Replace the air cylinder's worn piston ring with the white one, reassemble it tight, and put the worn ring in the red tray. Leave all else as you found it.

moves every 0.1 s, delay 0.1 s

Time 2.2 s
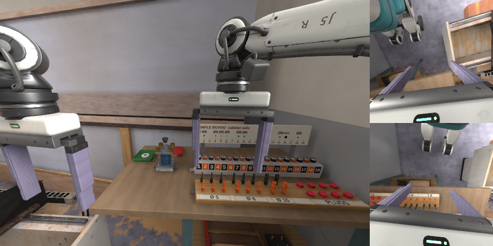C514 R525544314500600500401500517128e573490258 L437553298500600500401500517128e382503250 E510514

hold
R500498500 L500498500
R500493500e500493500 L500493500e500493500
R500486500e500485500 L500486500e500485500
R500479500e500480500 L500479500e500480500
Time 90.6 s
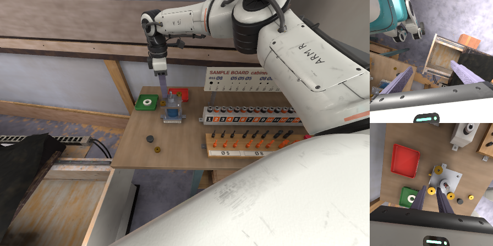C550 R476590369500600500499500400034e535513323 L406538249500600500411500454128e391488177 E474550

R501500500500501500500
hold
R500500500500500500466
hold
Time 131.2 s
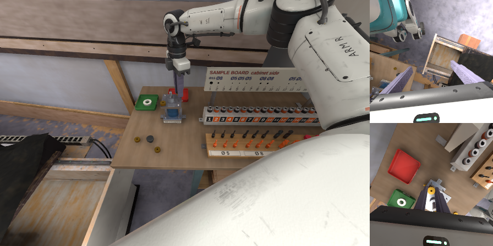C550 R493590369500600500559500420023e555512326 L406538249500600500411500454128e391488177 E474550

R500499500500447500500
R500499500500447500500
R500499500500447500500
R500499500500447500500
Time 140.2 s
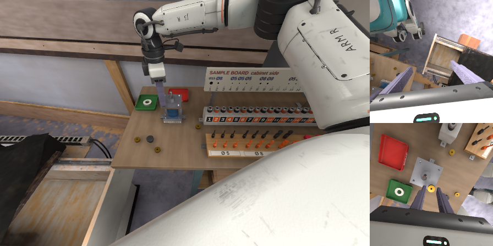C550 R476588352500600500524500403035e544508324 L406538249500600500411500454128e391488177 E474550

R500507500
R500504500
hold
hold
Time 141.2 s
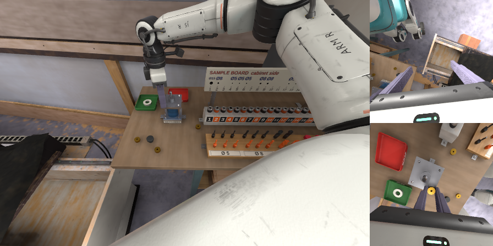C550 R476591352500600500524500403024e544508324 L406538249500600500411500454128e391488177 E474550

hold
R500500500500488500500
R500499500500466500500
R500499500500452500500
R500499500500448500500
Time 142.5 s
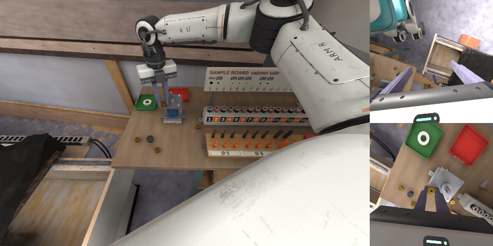C550 R476591352500600500582500557023e547515326 L406538249500600500411500454128e391488177 E474550

R500498500500447500500
R500498500500447500500
R500498500500447500500e499500500
R500498500500447500500
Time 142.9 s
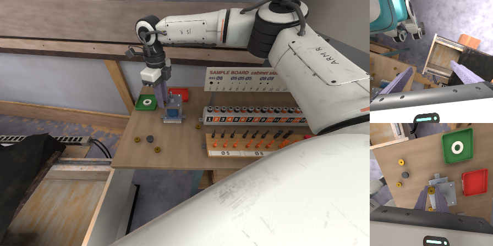C550 R476591352500600500515500599023e547517327 L406538249500600500411500454128e391488177 E474550

R500498500500447500500
R500498500500447500500
R500498500500447500500
R500498500500447500500
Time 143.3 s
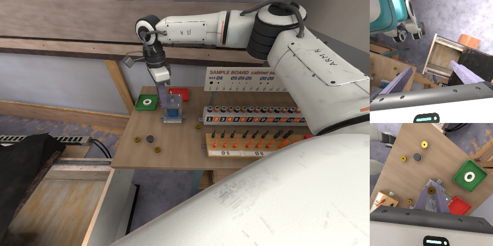C550 R476591352500600500440500580023e547519327 L406538249500600500411500454128e391488177 E474550

R500497500500446500500
R500497500500446500500
R500497500500447500500
R500497500500447500500e499499500
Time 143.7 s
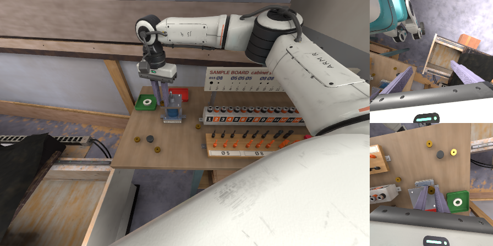C550 R476591351500600500401500511023e548521328 L406538249500600500411500454128e391488177 E474550

R500497500500447500500
R500497500500447500500
R500497500500458500500
R500497500500480500500
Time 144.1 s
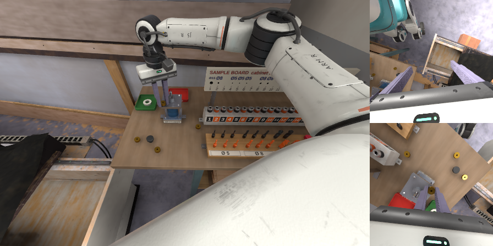C550 R476591351500600500421500438023e548522328 L406538249500600500411500454128e391488177 E474550

R500497500500495500500
hold
hold
R500497500500500500511
hold
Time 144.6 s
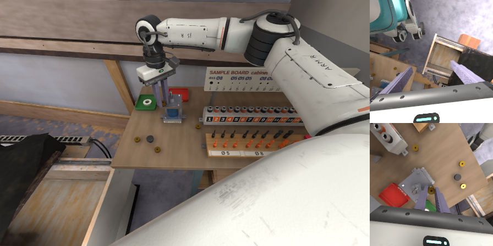C550 R476591352500600500428500431023e548522328 L406538249500600500411500454128e391488177 E474550

hold
hold
R500502499500512499500
R500502500500534499500
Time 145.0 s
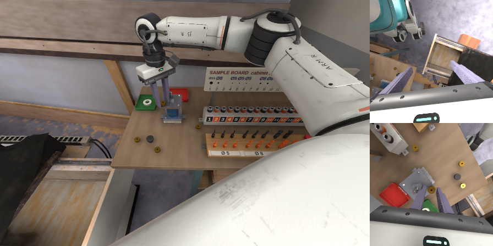C550 R476590352500600500423500436034e547522328 L406538249500600500411500454128e391488177 E474550

R500501500500548500500
R500500500500552501500
R501500500500553500500e501495499
R501500500500554500500
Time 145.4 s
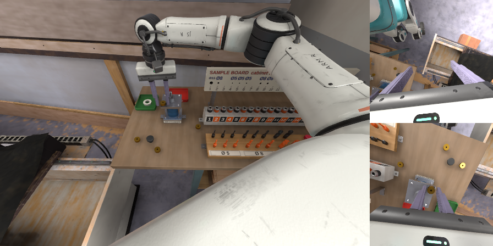C550 R476590352500600500400500506034e547521328 L406538249500600500411500454128e391488177 E474550

R500500499500554500500
R500501500500553500500
R500501500500553500500
R500500500500553501500e500493499
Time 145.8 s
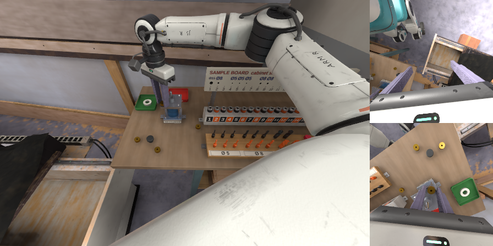C550 R476590352501600500436500577034e547520327 L406538249500600500411500454128e391488177 E474550

R499500500500553501500
R500500500500553500500
R500500500500553500500
R500500500501553500500
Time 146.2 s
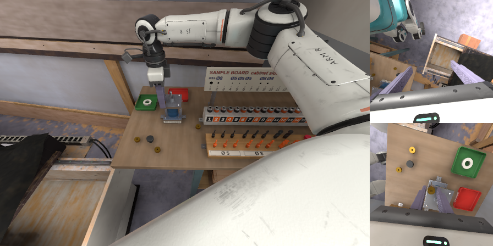C550 R476590352500600500511500599034e547517327 L406538249500600500411500454128e391488177 E474550

R500500500500553500500
R500500500500553500500
R500500500500553500500e498492498
R500500499500553500500
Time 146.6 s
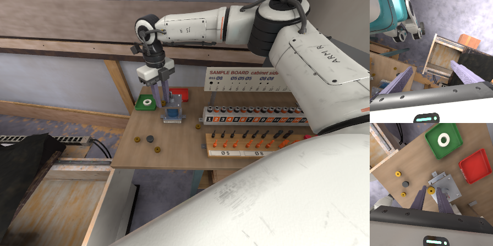C550 R476590352500600500579500561034e546515326 L406538249500600500411500454128e391488177 E474550

R500500500500554500500
R500501500500554500500
R500500500500553500500
R500500500501553500500
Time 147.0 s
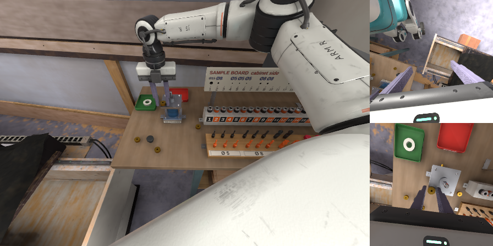C550 R476591352500600500599500485034e546513325 L406538249500600500411500454128e391488177 E474550

R500500500501553500500
R500500500500553500500e496492497
R500500500500553500500
R500500500500553500500
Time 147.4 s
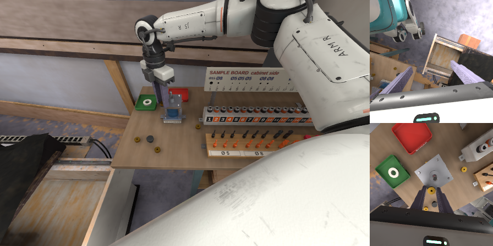C550 R476591352500600500558500418034e545509324 L406538249500600500411500454128e391488177 E474550

R500500500500541500500
R500500500500520500500
hold
hold
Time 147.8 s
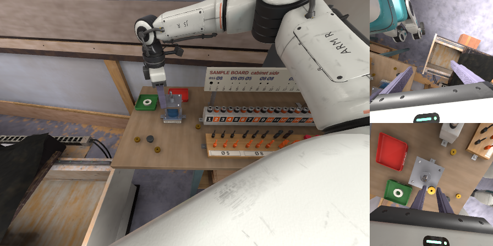C550 R476591352500600500524500403034e544508324 L406538249500600500411500454128e391488177 E474550

hold
R500500500500500500466
hold
hold
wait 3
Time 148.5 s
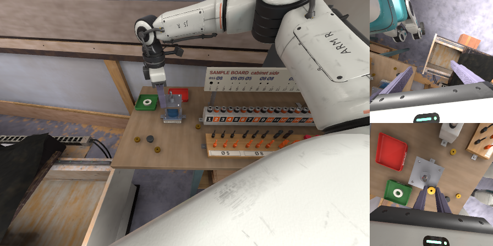C550 R476591352500600500524500403025e544508324 L406538249500600500411500454128e391488177 E474550

R500500500500488500500
R500500500500466500500
R500500500500452500500
R500499500500448500500
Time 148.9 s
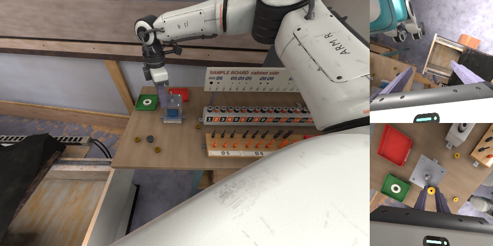C550 R476591352500600500554500416024e545510325 L406538249500600500411500454128e391488177 E474550

R500499500500447500500
R500499500500446500500e501505502
R500499501500446500500
R500499501500447500500
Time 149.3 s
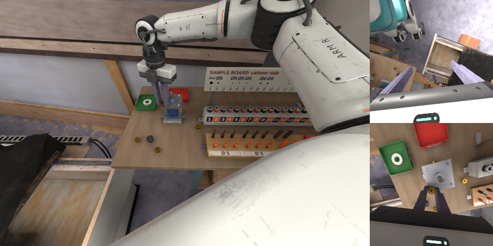C550 R476590351500600500598500481024e546513326 L406538249500600500411500454128e391488177 E474550

R500499501500447499500
R500499501500447499500
R499499501500447500500e499503501
R499499501500447500500
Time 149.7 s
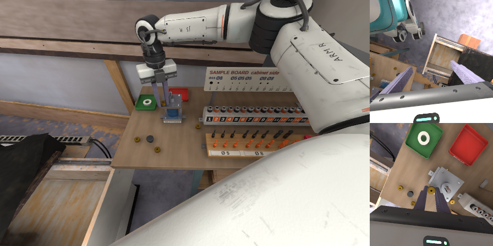C550 R476590352500600500582500557024e547515326 L406538249500600500411500454128e391488177 E474550

R499499501500447500500
R499498500500447500500
R499498500500446500500
R499498500500446500500
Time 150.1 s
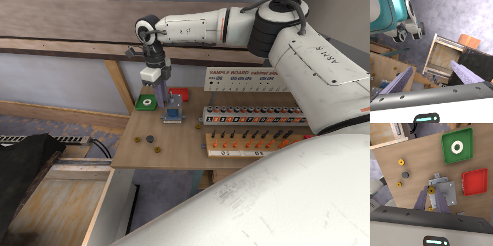C550 R476591352500600500516500599024e547518327 L406538249500600500411500454128e391488177 E474550

R499498500500447500500
R499498500500447500500e500501500
R499498500500447500500
R499498500500447500500
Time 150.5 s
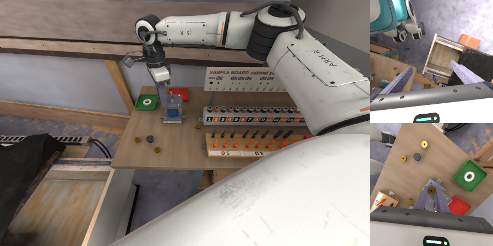C550 R476590352500600500440500580024e547519327 L406538249500600500411500454128e391488177 E474550

R499498500500446500500
R499498500500446500500
R499498499500447500500
R500498499500447499500
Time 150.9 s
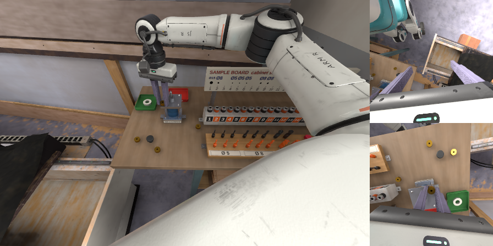C550 R476590352500600500401500511024e548521328 L406538249500600500411500454128e391488177 E474550

R500497499500447499500e498499500
R500497499500447499500
R500497500500458500500
R500497500500480500500
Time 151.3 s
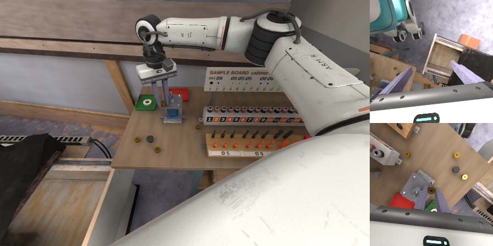C550 R476591352500600500421500438024e548522328 L406538249500600500411500454128e391488177 E474550

R500497500500495500500
hold
hold
R500497500500500500510
hold
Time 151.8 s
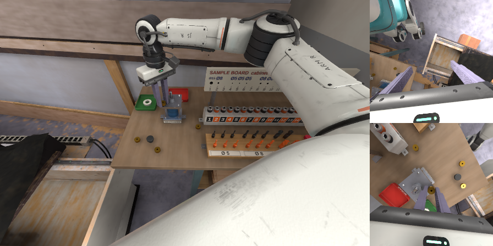C550 R476591352500600500428500430024e548522328 L406538249500600500411500454128e391488177 E474550

hold
hold
hold
hold
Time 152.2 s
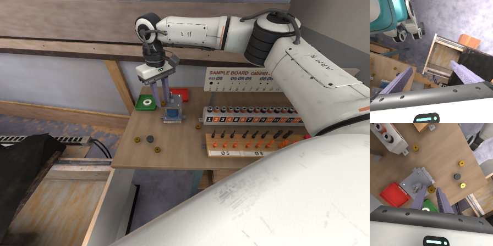C550 R476590352500600500428500431034e548522328 L406538249500600500411500454128e391488177 E474550

R501502499500512499500
R500501499500534500500
R500500500500548500500
R500500500500553500500
